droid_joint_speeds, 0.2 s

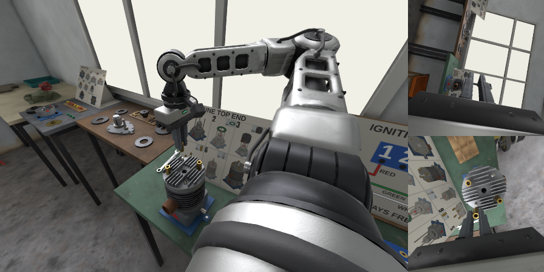R joints -3 107 9 123 -72 86 -139, 322 -359 252, 0 1 -100, 12 99 1, 12. L joints 14 46 -2 84 -47 72 9, 480 269 219, 36 -93 0, 0 0 100, 13. Torso joints 484. Base. Head -60 34. Camera 84 -77 526, 41 -72 -57, -87 -50 0

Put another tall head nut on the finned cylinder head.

[-0.03, 0.01, 0.00, 0.00, -0.01, -0.03, 0.00, 0.92, 0.00, 0.00, 0.00, 0.00, 0.00, 0.00, 0.00, 0.89, 0.000, 0.000, 0.000, 0.00, 0.00, 0.00]
